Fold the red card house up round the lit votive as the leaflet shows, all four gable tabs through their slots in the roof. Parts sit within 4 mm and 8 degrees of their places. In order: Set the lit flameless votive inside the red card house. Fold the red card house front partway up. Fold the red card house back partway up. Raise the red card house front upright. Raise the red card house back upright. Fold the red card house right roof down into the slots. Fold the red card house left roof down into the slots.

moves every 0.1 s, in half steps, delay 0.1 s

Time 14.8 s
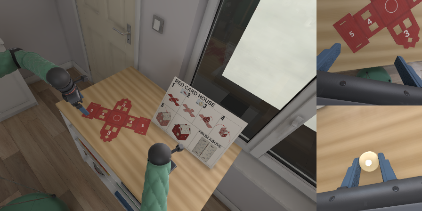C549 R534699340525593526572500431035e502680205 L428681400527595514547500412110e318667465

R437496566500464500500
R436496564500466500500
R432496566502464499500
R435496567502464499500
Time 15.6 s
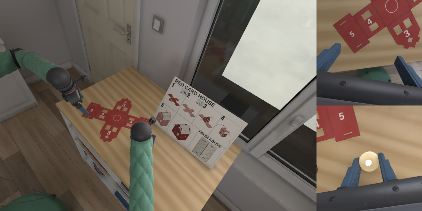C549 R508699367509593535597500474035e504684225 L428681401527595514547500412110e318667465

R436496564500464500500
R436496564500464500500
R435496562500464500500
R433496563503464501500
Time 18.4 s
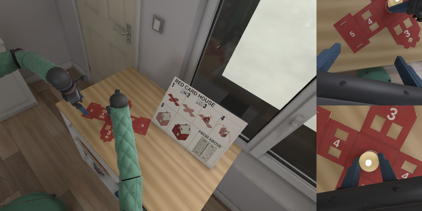C549 R467706407486593534592500539035e498689270 L428681401527595514547499412110e318667465

R499512498
R498506497
R498502497500500500517
hold
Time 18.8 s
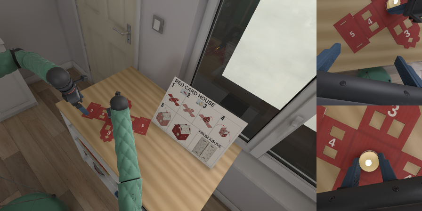C549 R467710407486593534592500539035e498691269 L428681401527595514547499412110e318667465

hold
hold
R501496497500500500540 L501498495
R501486495500500500540 L507500491502494499500
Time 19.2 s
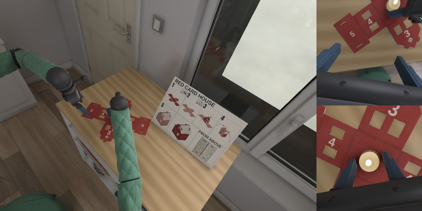C549 R467710407486593534592500539063e498691269 L428681401527595514547499412110e318667464

R504476491500500500531 L512506488503488498500
R508466486500496500500 L524512481505480497500e543502493
R513464483501490502500 L531518474507474496500e555482498
R521472485504480502500 L536520471508468493500e562476495
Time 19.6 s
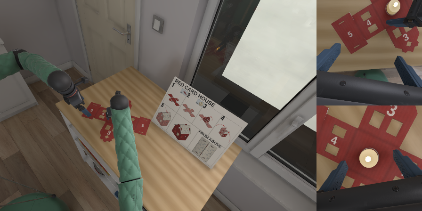C549 R469705405485593533591500541105e500688268 L432684398527594519557501418110e327666464

R528486488505472504500 L536522471508466493500e567480491
R533494492506466506500 L536522471507466496500e571476490
R531498493506464506500 L535522472507468496500e572474487
R531498493506464506500 L537522473508468493500e573476482
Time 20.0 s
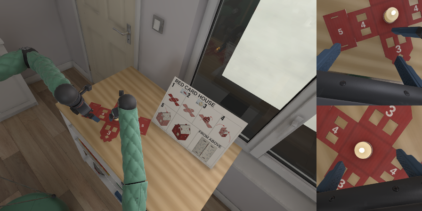C549 R475703404474591532580502560104e501687265 L440690393524592531576502435110e341660462

R530496491506462506500 L536522471508466493500e573474482
R530498491505464504500 L534520471508466493500e574472479
R532498490505464504500 L534520471507468496500e577476473
R532498490504464507500 L534522471507470496500e574474472
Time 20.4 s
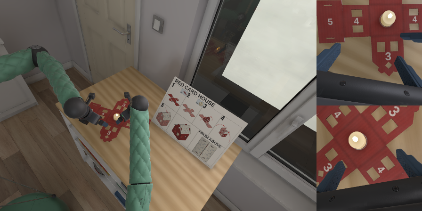C549 R481703403464589527564502577104e501685265 L447694388520589540588502453110e354655459

R533498492504464507500 L533524473506472494500e567474472
R531498493505464504500 L530526480504478495500e556470476
R530498491505466504500 L527530484503486498500e548470478
R524508493505472504500 L523532488e534468487
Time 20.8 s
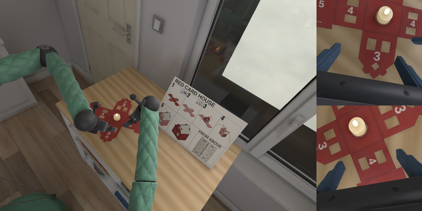C549 R488703401453586519540502592104e502683268 L455700383513587548596501472110e368648453

R516516495504480502500 L523530491e528470488
R505518497500490500500 L516522495e522474489
R502514499 L510512494e515480494
R497508499500500500500 L503506498e507496496
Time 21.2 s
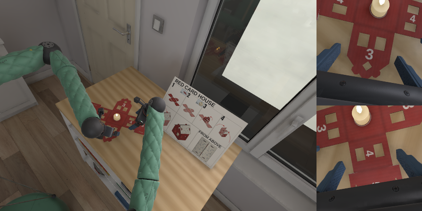C549 R492707400449585513525500597104e501684270 L460707381512586549597501475110e376640450

Le500504500
hold
L497496499
hold
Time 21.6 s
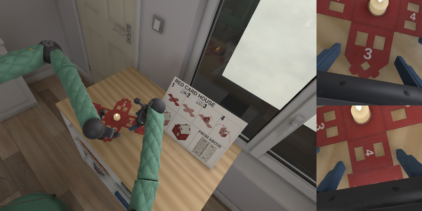C549 R492708400449585513525500597104e501684270 L461708381512586549597501474110e376640450

hold
hold
R497496502
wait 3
L499502505
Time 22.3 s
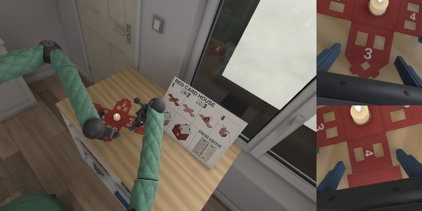C549 R492708400449585513525500597104e501684270 L461708381512586549597501474110e376640450

L500506512499498498500
L499510510
L498510504
L497508499
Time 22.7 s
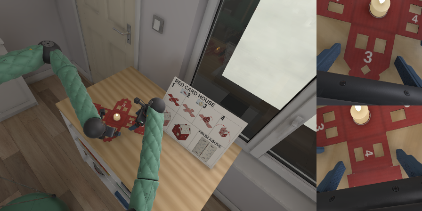C549 R492708400449585513525500597104e501684270 L461711383513587548597500475110e375641451

L499504498
hold
L499500498500500500496
hold
hold
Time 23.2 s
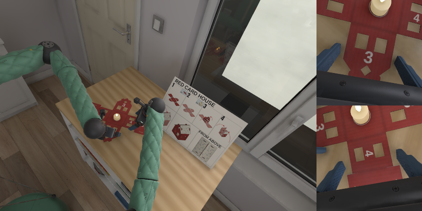C549 R492708400449585513525500597104e501684270 L461711383512586549597500475110e375641451

L499500498498500501496
hold
L497500499500500500496
hold
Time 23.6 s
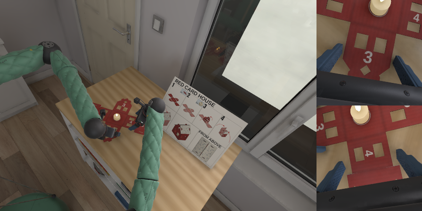C549 R492708400449585513525500597104e501684270 L461711383512587548597500475103e375642451

L497500499500500500496
hold
L497500499500500500496
hold
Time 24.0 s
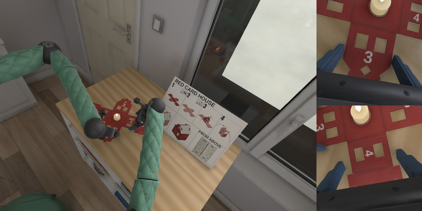C549 R492708400449585513525500597104e501684270 L461711383512587548597500475097e375642451

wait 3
R495498496500504500500 L495498499500504500500
R491498489500508500500 L489498497500508500500
R488496479501514502500 L479498496500514500500
R484496473502520503500 L472498496500520500500
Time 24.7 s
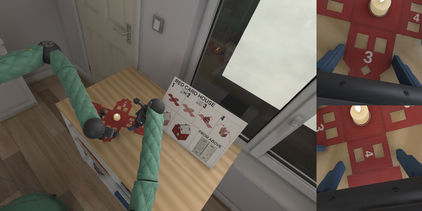C549 R491708399449585515529500596104e501685266 L460711382514587548596500471097e373641452

R478496467503526505500 L465498495500526500500
R473496463504528507500 L461498498500530500500e459488525
R476498463502528508500 L464498498500528500500e459488525
R480498470505524509500 L469498500500524500500e465494519
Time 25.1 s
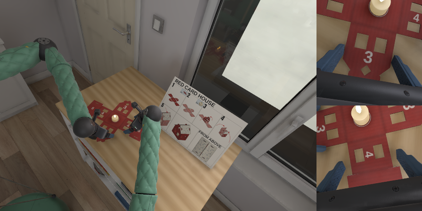C549 R487708393450583525545500589104e501689256 L454711381522586545589500455097e367639455

R484498481504516507500 L479498501498516501500e475496513
R488498488503510505500 L487498501498510501513e482502509
R494496494 Le491504505
hold
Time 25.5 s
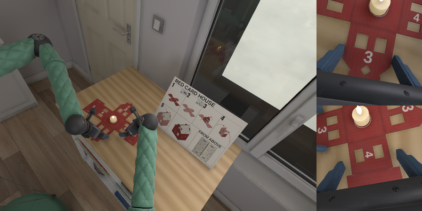C549 R484708388450579534556500583104e500693247 L449711381528587541583500444100e361637458

R497498499
hold
hold
hold
R500502500 L494494494
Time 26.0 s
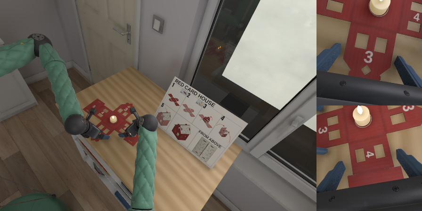C549 R484708388450579535557500582104e500694246 L449711381528587541583500444110e361637458

R502508499 L492492491
R502510499 L495496491
R500510500 L497502495
R497506499
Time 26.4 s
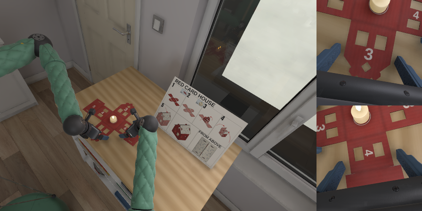C549 R485710387450579535557500582104e500694246 L448711380528587541583500444110e362637458

R497502499 L497500499
R497500499500500500494 L497500499
hold
hold
R497500499500500500494
